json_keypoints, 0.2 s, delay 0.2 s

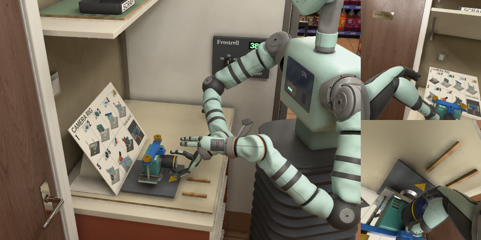R 482 -95 102, 92 -39 0, 14 33 -93, 58, tips 13 4 105, 18 75 106, 4 74 106. L 434 88 294, 26 -86 -45, -95 -16 -25, 81, tips 13 10 103, 18 -89 104, 3 -89 105. Base. Camera 695 1131 952, -17 -86 -48, -98 20 -1
{"right": {"points": [371.8, -48.9, 101.1, 476.9, -108.0, 138.0, 488.0, -82.5, 65.4], "thumb": [13.1, 4.4, 104.7], "index": [18.4, 75.2, 105.6], "middle": [3.7, 74.3, 105.6]}, "left": {"points": [402.9, 190.8, 347.9, 386.4, 79.9, 281.8, 482.4, 96.3, 306.9], "thumb": [12.7, 10.3, 103.3], "index": [17.8, -89.0, 104.3], "middle": [3.4, -89.5, 105.3]}, "base": [0.0, 0.0, 0.000]}

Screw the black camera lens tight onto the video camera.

{"right": {"points": [371.9, -48.1, 101.6, 488.5, -80.1, 137.5, 476.3, -109.4, 66.3], "thumb": [12.9, 3.9, 104.7], "index": [17.8, 74.6, 105.6], "middle": [3.8, 74.3, 105.1]}, "left": {"points": [402.5, 191.1, 348.0, 386.0, 80.2, 282.0, 482.0, 96.5, 307.1]}}
